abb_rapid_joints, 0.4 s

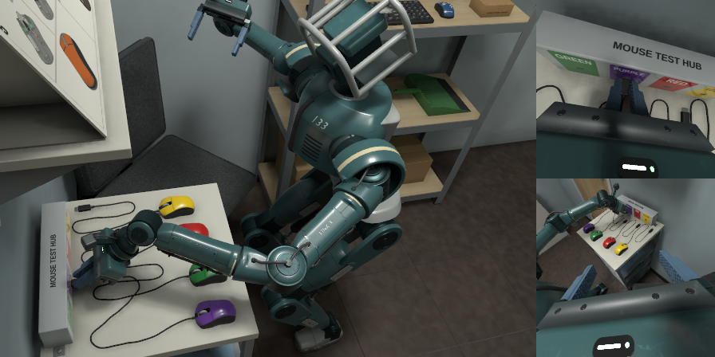R joints 91 60 -25 123 -70 91 20, 338 -178 339, 53 63 -57, 79 -61 6, 110. L joints 77 35 -68 69 -129 60 34, 723 250 42, 72 -2 -70, -2 -100 0, 15. Torso joints 271. Base. Camera 608 941 1051, -27 -64 -72, -95 29 10
T_ROB_R: MoveAbsJ [91.2,59.6,-25.0,123.1,-69.7,90.7,19.8], vmax, fine, tool0;
T_ROB_R: g_MoveTo 110.0;
T_ROB_L: MoveAbsJ [76.8,34.6,-67.9,68.8,-129.4,59.7,34.2], vmax, fine, tool0;
T_ROB_L: g_MoveTo 14.6;
Set_torso [271.4];
Set_base [0.0,0.0,0.0];

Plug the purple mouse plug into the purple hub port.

T_ROB_R: MoveAbsJ [91.0,59.5,-25.1,122.9,-69.9,90.6,19.6], vmax, fine, tool0;
T_ROB_L: MoveAbsJ [76.8,33.4,-67.8,66.4,-129.6,58.3,33.4], vmax, fine, tool0;
T_ROB_L: g_MoveTo 0.0;
Set_base [0.2,0.0,0.0];
